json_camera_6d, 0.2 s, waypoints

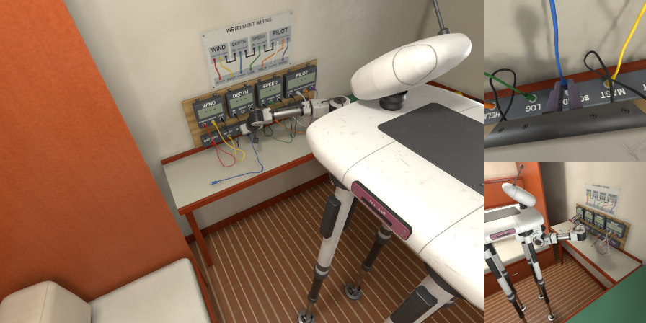R 28 -153 1377, -18 21 96, -90 36 -25, 11. Base. Camera 1705, -11 -72 -68
{"arm": {"position": [0.028, -0.153, 1.377], "rotation": [0.401, 0.907, -0.129, -0.899, 0.362, -0.246], "gripper": 0.011}, "base": [0.000, 0.000, 0.000]}

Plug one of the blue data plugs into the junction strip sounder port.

{"arm": {"position": [0.022, -0.159, 1.384], "rotation": [0.401, 0.907, -0.129, -0.899, 0.362, -0.246], "gripper": 0.000}, "base": [0.000, 0.000, 0.000]}
